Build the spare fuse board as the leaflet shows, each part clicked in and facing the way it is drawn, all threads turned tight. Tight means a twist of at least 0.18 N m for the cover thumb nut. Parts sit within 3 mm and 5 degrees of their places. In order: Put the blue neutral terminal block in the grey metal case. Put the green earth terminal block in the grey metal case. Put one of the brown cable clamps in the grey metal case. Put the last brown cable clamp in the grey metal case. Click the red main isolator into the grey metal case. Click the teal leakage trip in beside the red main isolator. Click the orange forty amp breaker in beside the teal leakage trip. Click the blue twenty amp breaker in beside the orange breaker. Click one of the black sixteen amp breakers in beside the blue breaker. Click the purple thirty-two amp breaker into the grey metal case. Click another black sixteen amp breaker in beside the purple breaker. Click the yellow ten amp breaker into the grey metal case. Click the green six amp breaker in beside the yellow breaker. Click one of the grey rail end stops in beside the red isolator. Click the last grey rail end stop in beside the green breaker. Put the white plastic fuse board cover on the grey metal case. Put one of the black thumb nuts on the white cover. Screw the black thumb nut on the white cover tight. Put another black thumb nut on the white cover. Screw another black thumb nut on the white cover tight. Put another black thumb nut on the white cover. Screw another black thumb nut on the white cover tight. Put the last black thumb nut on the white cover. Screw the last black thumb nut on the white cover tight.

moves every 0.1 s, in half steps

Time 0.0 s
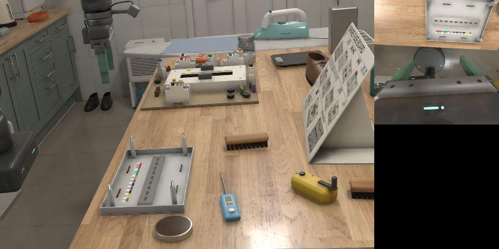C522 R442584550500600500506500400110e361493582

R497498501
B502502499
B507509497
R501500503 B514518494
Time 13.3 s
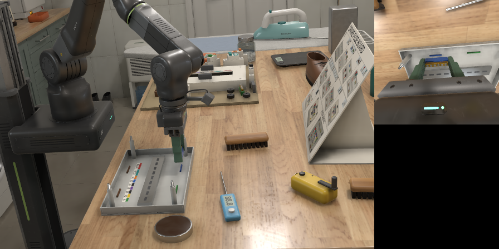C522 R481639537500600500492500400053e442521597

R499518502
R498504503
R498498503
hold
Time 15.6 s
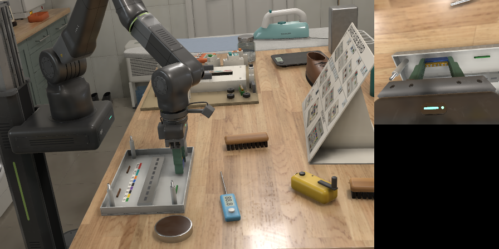C522 R481646538500600500492500400053e444524595

R499498502
R499492502
hold
hold
R499492502500500500510
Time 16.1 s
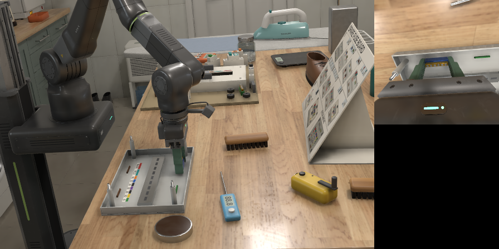C522 R481646538500600500492500400053e444524595

R499492502500500500509
hold
hold
hold
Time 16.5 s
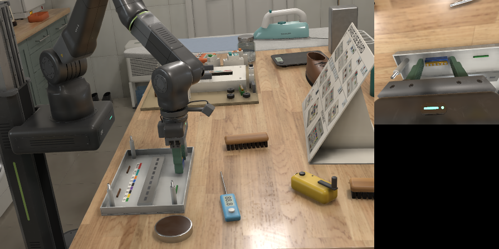C522 R481645538500600500492500400062e444524595

hold
hold
hold
R496482502
R496462502
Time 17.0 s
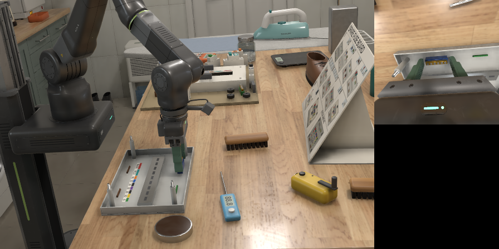C522 R481643538500600500492500400062e443523596

R499434502
R500414504500502500500
R504412517500504500500
R510424532500508500460
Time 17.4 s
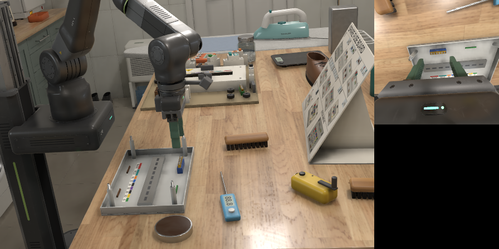C522 R482626540500600500490500401062e438516601

R522444559500518500500
R532460584500526500500
R538472597500530500500
R539480600500530500500
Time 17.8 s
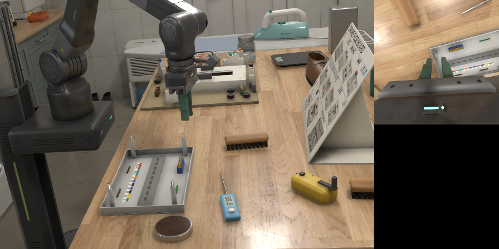C522 R489618557500600500471500404022e436509613

R539486600500530500500
R539490600500530500500
R538492602501532498500
R538496602501532498500
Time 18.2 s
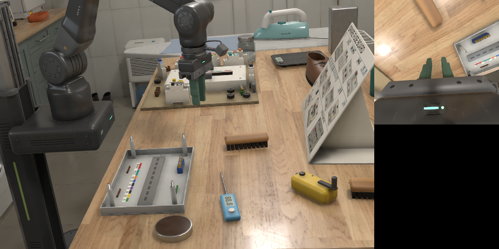C522 R497616579500600499449499414022e437505624

R538496602501530498500
R539498600502530501500
R539498600502532501500
R540500601501532498500
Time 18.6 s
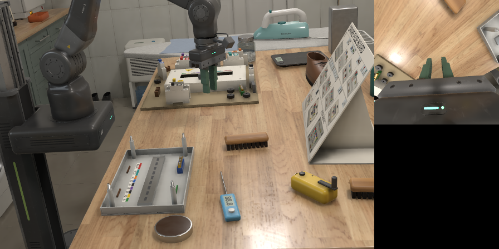C522 R506616601500600500431499428022e439504634

R538498602501530498500
R538498602500530500500
R539500600500532500500
R539500600501532498500
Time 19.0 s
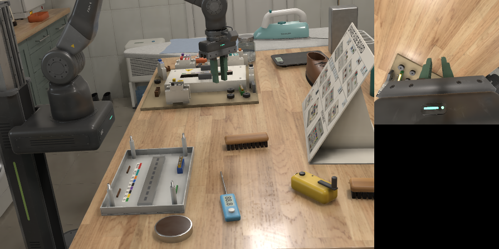C522 R515617622500600499416499446022e442505644

R539498600501530498500
R539500600501530498500
R539502600503532499500
R537504599502532501500
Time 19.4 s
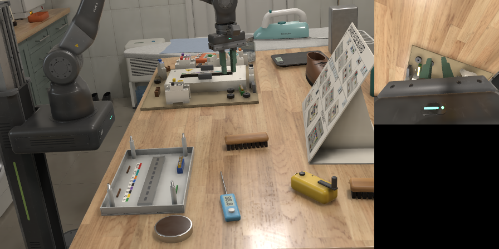C522 R523617644500600500406500467022e446507653

R540506598500530500500
R540510598501530498500
R537514594501530498500
R531520586501528498500
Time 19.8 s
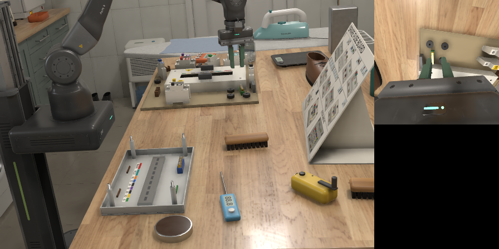C522 R532620665500600499401500489022e452512663

R521524560501518498500
R512522534500510500500
R504514512
hold
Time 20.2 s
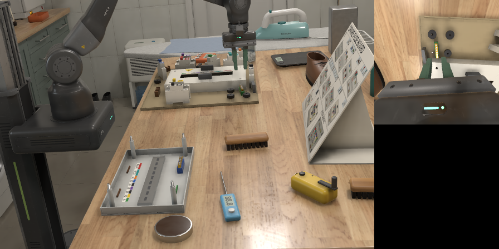C522 R534624672499600499400499496022e456516668

hold
hold
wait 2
R498498496
R499498494
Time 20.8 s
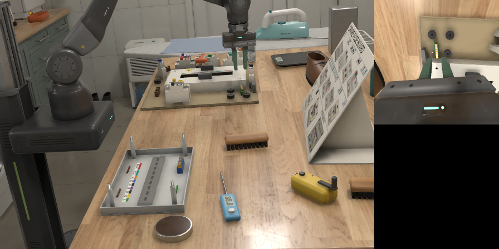C522 R534624672500600499400500495022e455516668

hold
hold
hold
R496512500
R494528501501500498500
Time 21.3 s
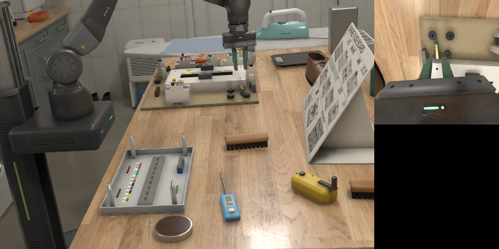C522 R534625671500600499400500495022e456517668

R497550501
R498564499
R498570499
R496562500
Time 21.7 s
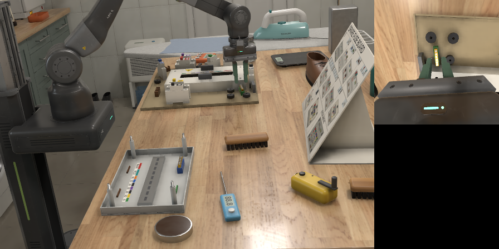C522 R534638672500600500400500495022e461522669

R496544500
R498528499
hold
R498502499
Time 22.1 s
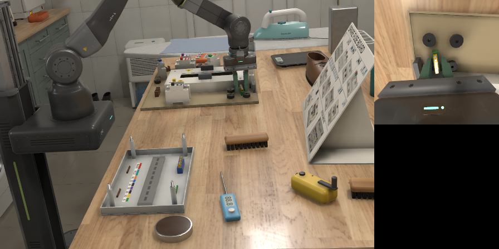C522 R534645672500600500400500495022e464525670

R498502499500500500478
hold
hold
hold
hold
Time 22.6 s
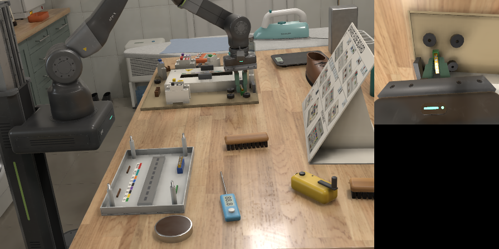C522 R534645672501600500400501495012e464525670

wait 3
R497488498
R497468498
R498434499
R498410499
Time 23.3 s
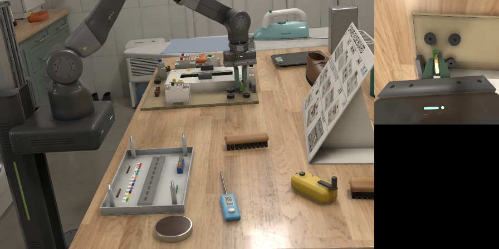C522 R534638672500600500400500495012e461521669

R497410498
R494426491
R487444464
R478458434502502501500
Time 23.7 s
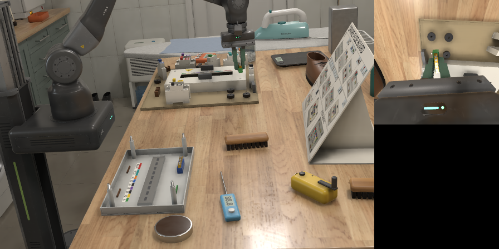C522 R533622669500600500400500495012e454514666

R468472412
R463482401500502500500
R462488398
R462490398497504501500
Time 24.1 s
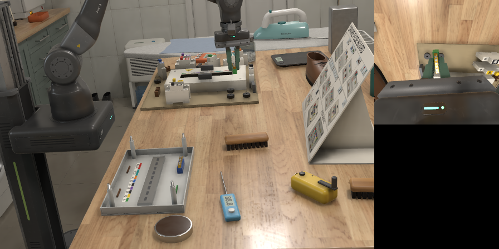C522 R526617648500600501400500497012e448509656

R461494397
R462496396500502500500
R463498397500502500500
R462496398
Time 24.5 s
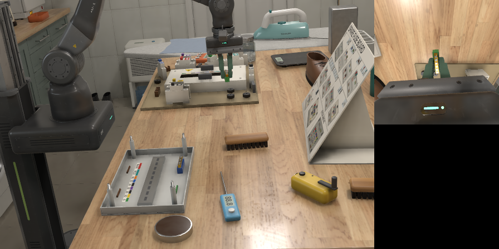C522 R519617626500600500400500499012e444506646

R462498398499504502500
R462498398
R462500398
R461498397498502499500
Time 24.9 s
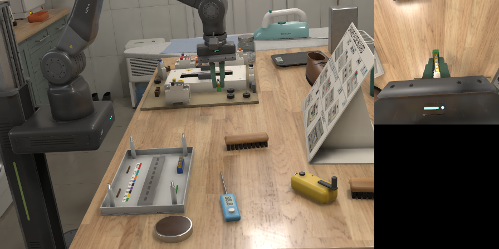C522 R511617604500600501400500501012e442506636

R462498398
R462498398500504500500
R462500398
R462500398
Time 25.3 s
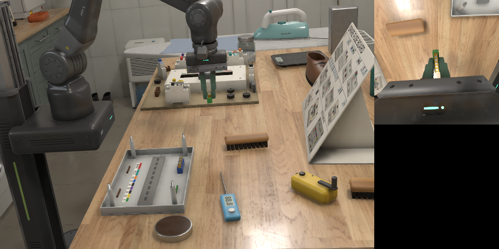C522 R503617581500600501400500503012e440507626

R462498398497502501500
R461498400497504501500
R463498401
R464498399498502499500
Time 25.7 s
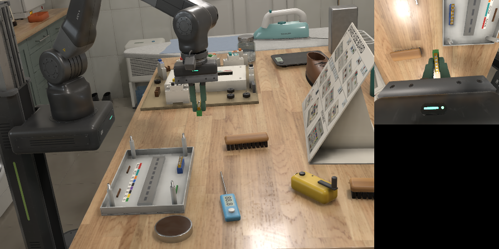C522 R496617559500600500400500505012e439510615

R461500400500502500500
R461500400500502500500
R463502401500504500500
R463504401
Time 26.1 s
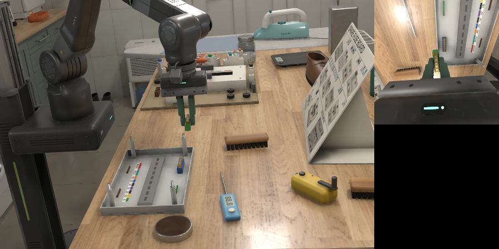C522 R488617537500600501400500507012e439515602

R463508401497502501500
R465512402497502501500
R467522413
R472532428498502499500
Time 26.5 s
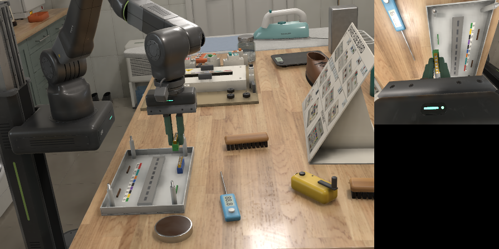C522 R481621515500600500400499508012e439524589

R482548461
R493560489
R499564502500500500500
R499562502
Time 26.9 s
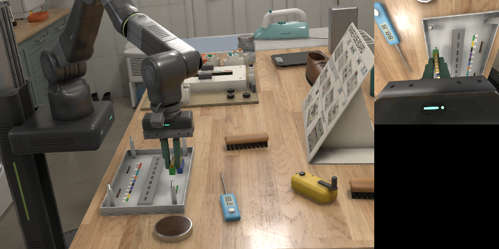C522 R479633510500600500400500509012e440531583

R499552502
R499536502
R498518503
hold
